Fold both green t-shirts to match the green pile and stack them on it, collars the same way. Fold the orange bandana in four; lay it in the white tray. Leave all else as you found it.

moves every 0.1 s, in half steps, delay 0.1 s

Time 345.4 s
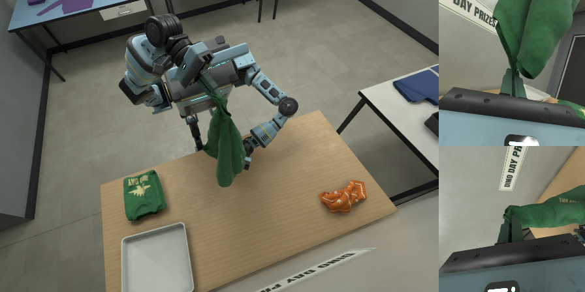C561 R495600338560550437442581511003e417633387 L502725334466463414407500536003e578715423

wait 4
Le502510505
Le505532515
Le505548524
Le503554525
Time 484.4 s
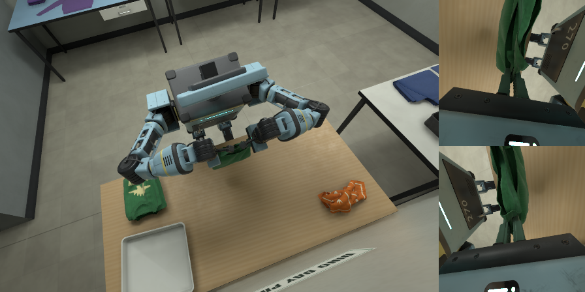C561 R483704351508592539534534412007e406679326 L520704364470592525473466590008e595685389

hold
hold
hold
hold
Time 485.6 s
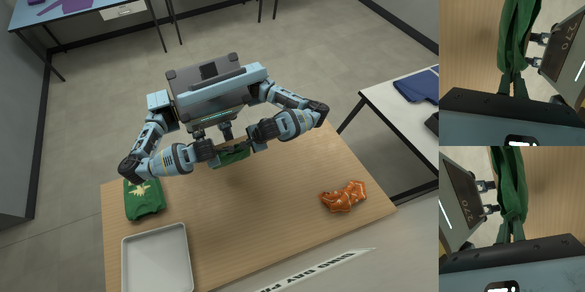C561 R483704351508592539534534412007e407679326 L520704364470592525473466590008e595685389

B499495500
B498492500
B497490500
B497487501
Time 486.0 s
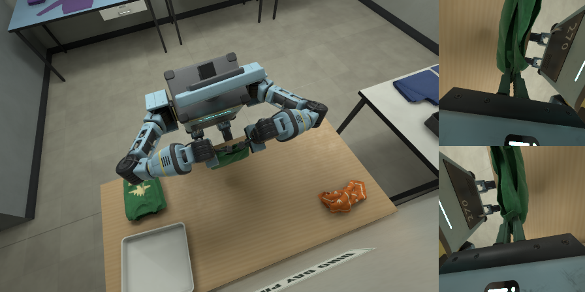C561 R480704351508592539534534412007e403679326 L516704364470592525473466590008e592685389

B497485501
B496482500
B495480500
B495478501
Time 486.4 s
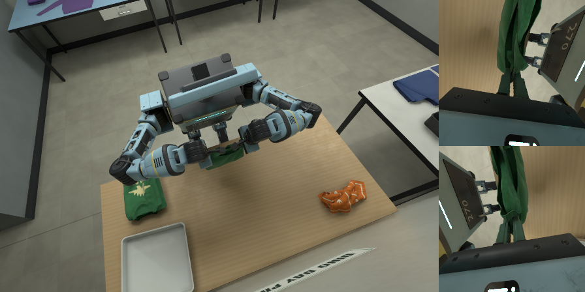C561 R473704350508592539534534412007e396679325 L509704363470592525473466590008e584685388

B494476501
B494473501
B493471501
B493470501
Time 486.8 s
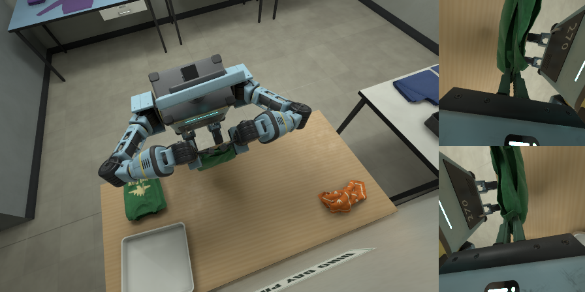C561 R461704349508592539534534412007e384679323 L497704362470592525472466590008e573685388

B493468500
B492467501
B492465501
B492464501
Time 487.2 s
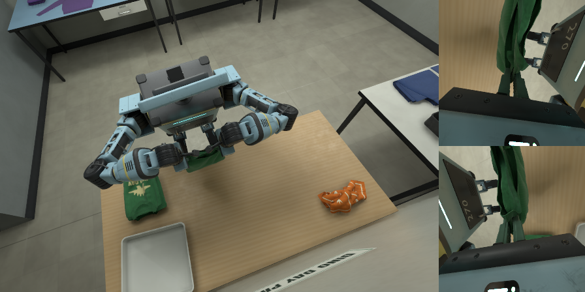C561 R446704347508592539534534412007e370679322 L483704361470592525472466590008e558685386

B491463501
B491462501
B491461501
B491461501
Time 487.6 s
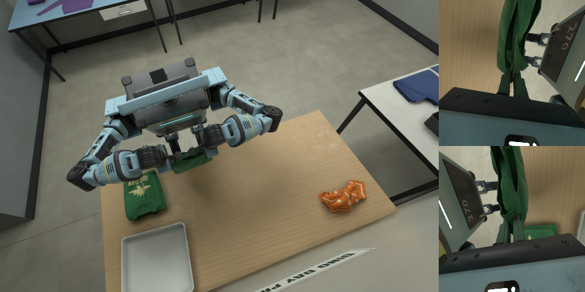C561 R430704345508592539535534413007e353679319 L466704359470592525472466590008e541685385

B491461501
B491460501
B491460501
B491461501
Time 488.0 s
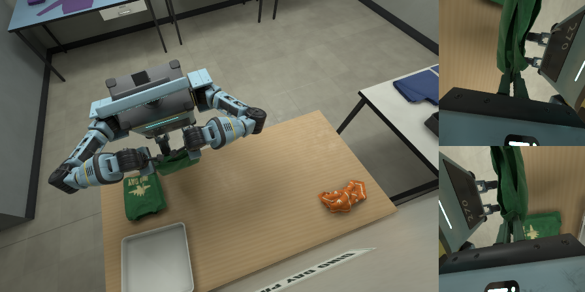C561 R412704343508592539535534413007e336679317 L448704357470592525472466590008e524685383

B491461501
B491462501
B491462501
B491463501
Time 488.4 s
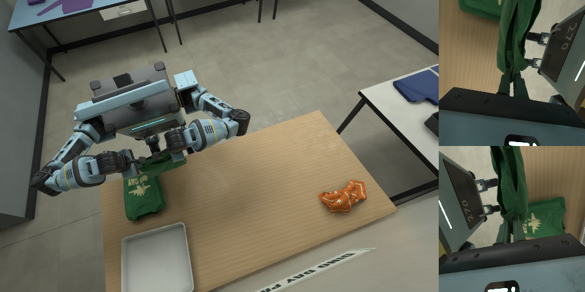C561 R395704341508592539535534413007e319679315 L431704355470592525471466590008e506685382

B491464501
B492466501
B493467501
B493468501
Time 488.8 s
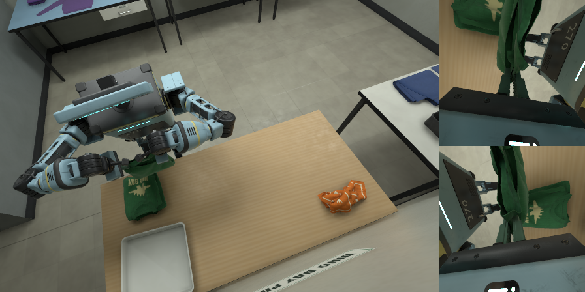C561 R380704340508592539536534413007e303679313 L416704354470592525471466590008e491685380

B493470501
B493472501
B494474501
B494476501
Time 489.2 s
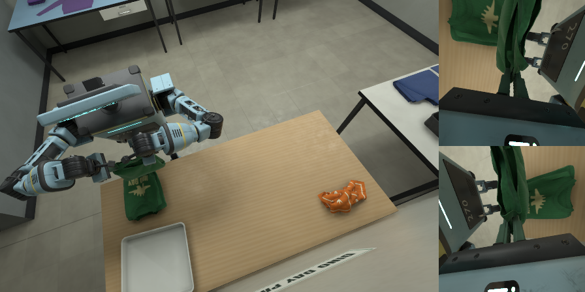C561 R366704338507592539536534413007e291679311 L402704352470592525471466589008e478685379

B495478501
B496481500
B496483500
B496486500
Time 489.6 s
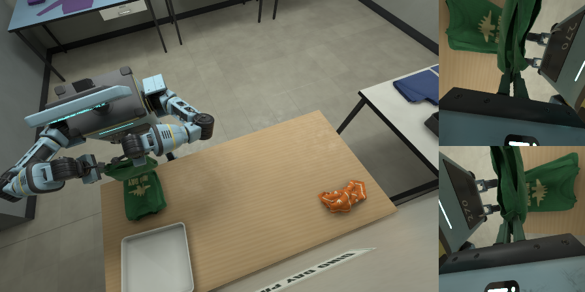C561 R358704337507592539536534413007e282679310 L394704351470592525471466589008e470685378

B497488501
B498490500
B498493500
B499496500
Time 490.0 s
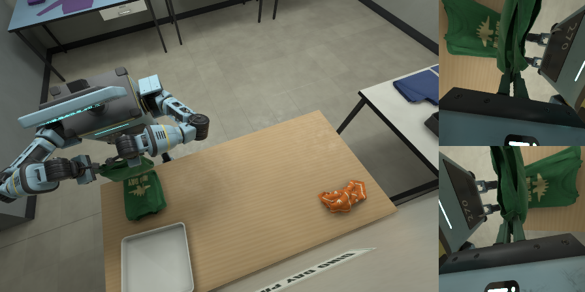C561 R354704337507592539536534413007e278679310 L390704351470592525471466589008e465685378

hold
hold
hold
hold
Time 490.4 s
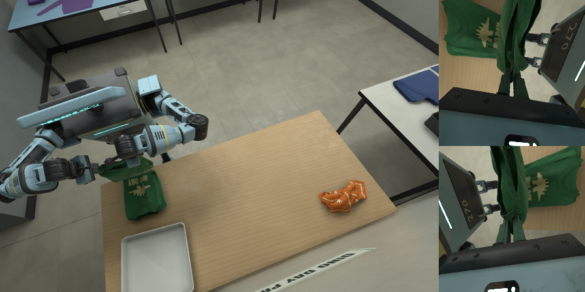C561 R354704337507592539536534413007e278679309 L390704351469592525471466589008e465685378

hold
hold
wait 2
R498508499 L498508499
R498518499502502501500 L498518499502502501500
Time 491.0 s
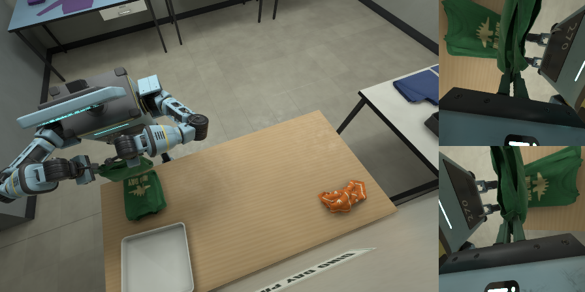C561 R354704337507592539536534413007e277680309 L390704351469592525471466589008e465686378

R498524499502504501500 L499524497502504501500
R496524498502504501500 L500526494502504501500
R497528497 L501528492504504502500
R500532494504502502500 L503532488504502502500
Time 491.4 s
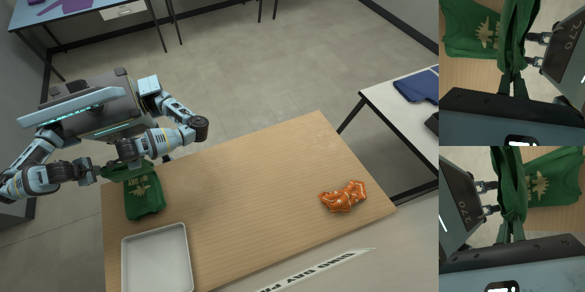C561 R353710336508591540534535413007e276683309 L389710350470591527473465590008e465690377

R507536483 L506536481504502502500
R510538472506500500500 L509538473506500502500
R512538466 L511538468506500502500
R513538462504500502500 L513538464504500502500
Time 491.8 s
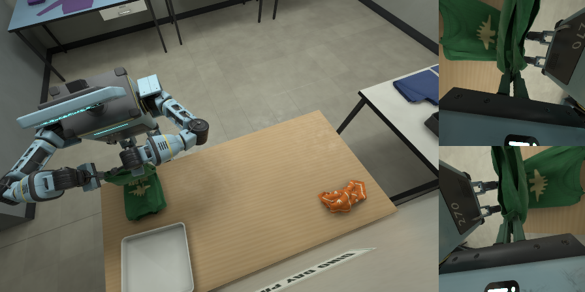C561 R354718332507590543533539414007e277689308 L391718345468590530474461589008e464695376

R513536462504500502500 L513538462504500500500
R512536462504500502500 L513536462504500500500
R511536463 L513536464
R511534468502500501500 L511536468502500501500
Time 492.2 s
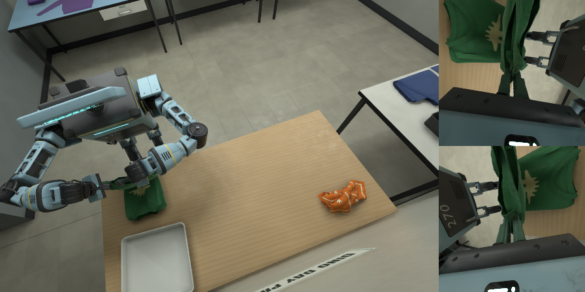C561 R357726324506589546533541415007e280694308 L394726337468589533475458587008e462699373

R511532472 L509532473
R508530475 L507530477
R506526481e504504500 L506526481
R504524484 L507522483
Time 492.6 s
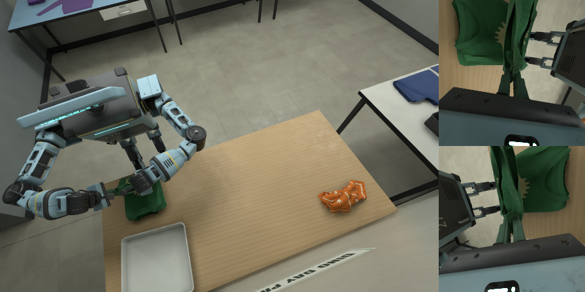C561 R359733318506588546533542415007e282696307 L396733331468588534475458587008e460702372

R505518487 L505518487
R505516489 L505516489
L502510494
R501502498
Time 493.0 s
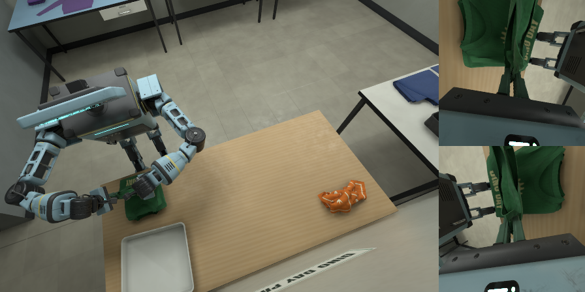C561 R360737315506588546533542415007e283698307 L397737328468589533475458587008e459704372

R500500500
hold
hold
hold
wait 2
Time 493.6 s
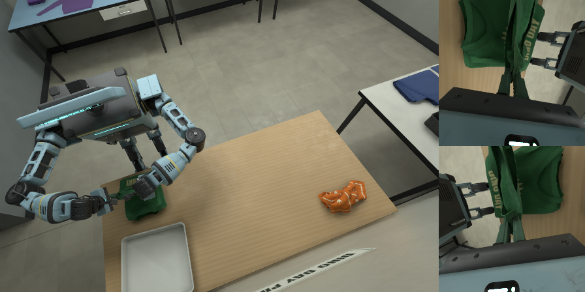C561 R360737315506589546533542415007e283698307 L397737328468589533475458587008e459704372

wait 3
R502504496 L500504496
R501510492 L501510492
R503516488 L503516488502500501500
R504520486 L504520484
R505526483502500501500 L505526483
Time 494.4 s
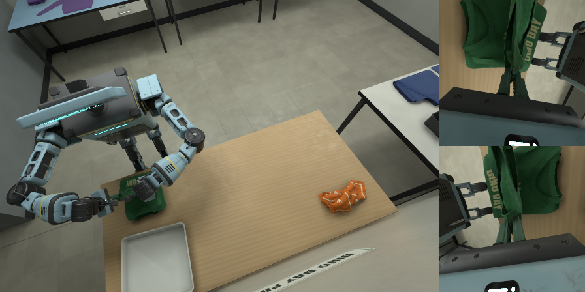C561 R361739313506588546533542415007e284699307 L397739326467588534475457587008e458705371

R507532479 L507532479502500501500
R507538477 L507538477
R507542477 L507542477
R507544477 L507544477
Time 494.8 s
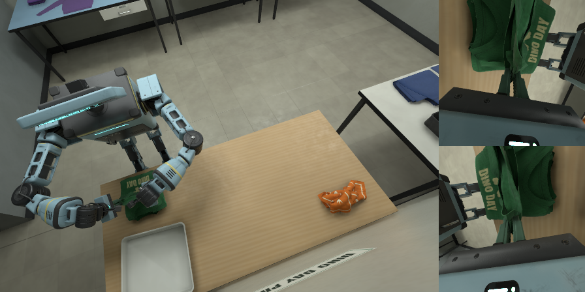C561 R362748308505588547533543416007e287703307 L399748321467588535476457587008e455708369

R507544479 L507544477
R506542481 L506542481
R504538484 L506538485
R504532491498500499500 L504532491496500498500
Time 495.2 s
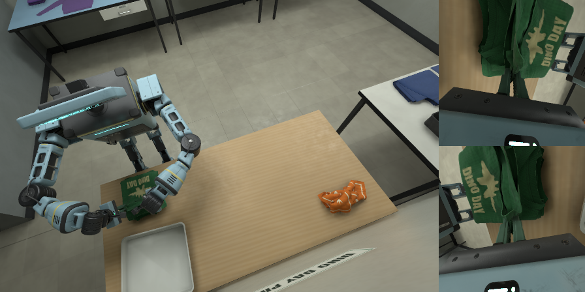C561 R363756304505588547533543416007e290707308 L400756317467588535476457587008e452712367

R502528494496500498500 L503526493
R502520494494500498500 L502522494496500498500
R502516496 L499518497
L500510500
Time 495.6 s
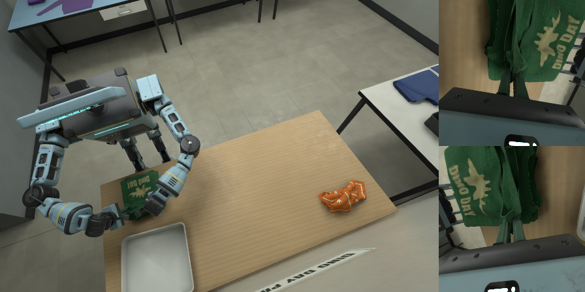C561 R364761303506589545533541415007e290709308 L401762315468589532475459588008e452714368

hold
R500500500
hold
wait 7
L500500500500500500510
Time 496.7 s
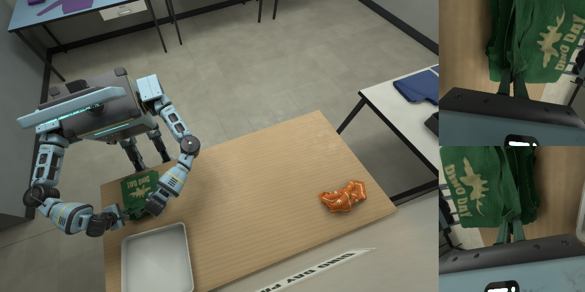C561 R364762303506589545533540415007e290709308 L401762315468589532475459588008e452714368

R501500498498500499504 L500500500498500499503
R501500498498500499519 L501500498498500499508
R501500498 L502500496498500499500
R502500496498500499522 L500500494496500498531
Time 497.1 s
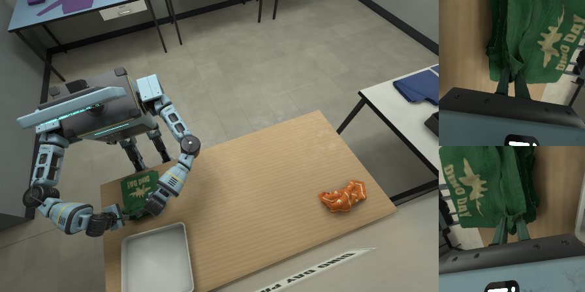C561 R364762302507590544533540414026e290709308 L401762315468590531475460588023e452714368

R504498486493502497500 L504498486493500497500
R507498477488502497500 L507498479491500496500
R511498468484502496500 L510498470486498496500e500484496
R514498460483502495505 L514498460483498495505
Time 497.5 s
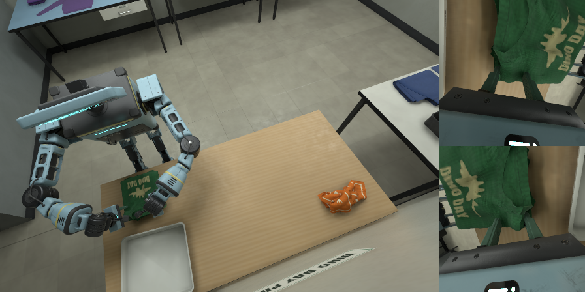C561 R365762299509592538533534412047e290708308 L402762311470592526474466590047e452712367

R515496454481502494500 L517496455482498492500
R515494454481502494500 L514494456482498492500
R511486463482502492500 L512486462481498494500
R510476476483502493500 L509476473483498495500
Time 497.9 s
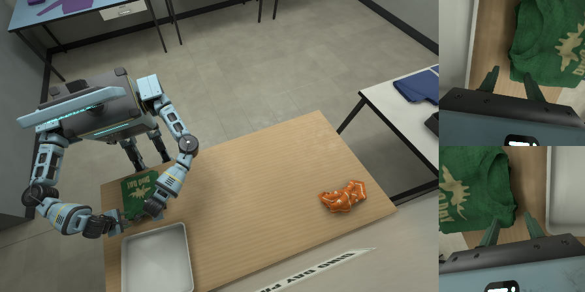C561 R368761289513596525533519408052e291706308 L405761302475596512471480594052e451709366

R505470487488502497500 L505470487486498496500
R502468496494500500500 L502468496
R498468499496500498500 L500468500496500498500
R498466499496500498500 L498466499496500498500
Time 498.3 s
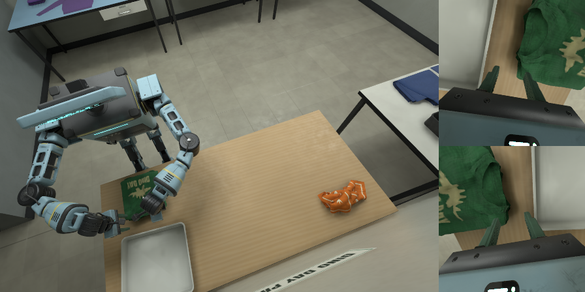C561 R369754287516597517533511406052e290702307 L406754299477597504470489595052e453706367

R499470502 L500468500
R501472503498500499500 L499472502498500499500
R500476500 L500476500
R500478500498500499500e498482499 L500480500
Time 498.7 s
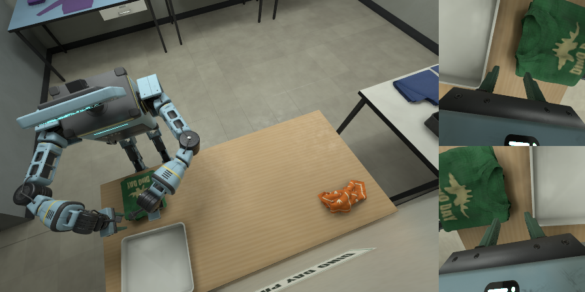C561 R369748287517597515533509406052e289699307 L406748299478597502470491595052e453703367

L500488500
hold
hold
R500500500 L500500500
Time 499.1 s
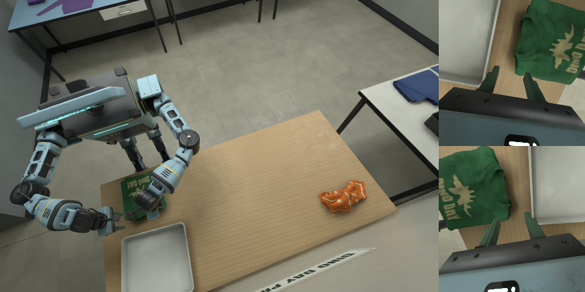C561 R369746287517597515533508406052e289697307 L406746299477597502470491595052e453702367

hold
B500501500
B500503500
B501504500
B501506500
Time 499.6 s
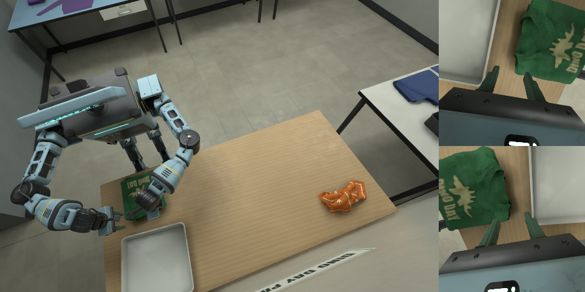C561 R370746287517597515533508406052e290697307 L407746300478597502470491595052e454702367

B501508500
B501509500
B501511500
B502513500
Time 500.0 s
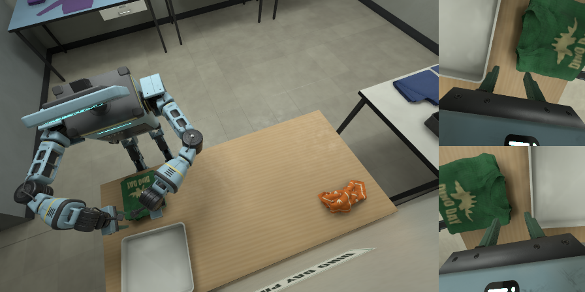C561 R374746288517597515533508406052e294697308 L411746301478597502470491595052e458702368

R500500500 B502514499
B502516499
B502518500
B502519500
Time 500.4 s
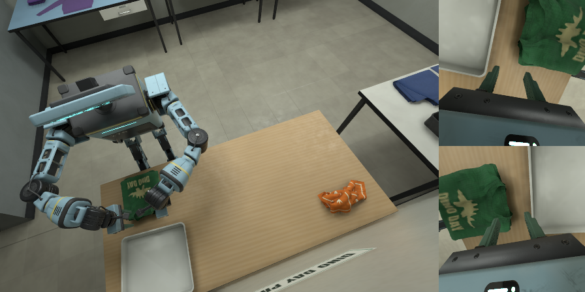C561 R380746290517597515533508406052e300697310 L417746302478597502470491595052e465702369

B503520500
B503522500
B503524500
B503525499
